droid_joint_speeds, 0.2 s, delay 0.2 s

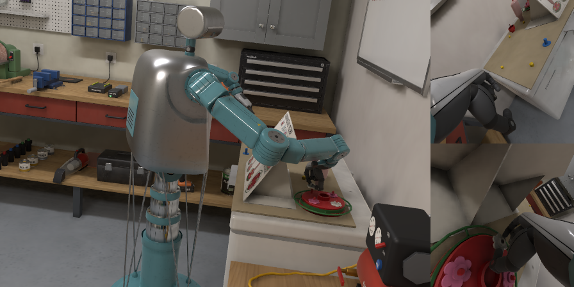R joints 50 53 -46 78 100 -76 -83, 485 -319 63, 11 0 -99, -1 100 0, 19, tips 17 22 106, 17 69 108, 7 43 68. L joints 88 69 -100 64 131 -55 -69, 509 481 110, 0 0 -100, -68 73 1, 31, tips 15 -15 107, 16 -78 108, 6 -43 74. Torso joints 353. Base. Camera -420 -1676 682, 33 90 -29, 94 -31 10

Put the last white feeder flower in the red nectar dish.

[-0.03, -0.03, 0.00, -0.05, -0.01, 0.03, -0.05, 0.82, 0.000, 0.000, 0.000, 0.000, 0.000, 0.000, 0.000, 0.000, 0.000, 0.00, 0.00, 0.00, 0.00, 0.00, 0.00, 0.00, 0.68, 0.000, 0.000, 0.000, 0.000, 0.000, 0.000, 0.000, 0.000, 0.000, 0.000, 0.000, 0.000, 0.00]
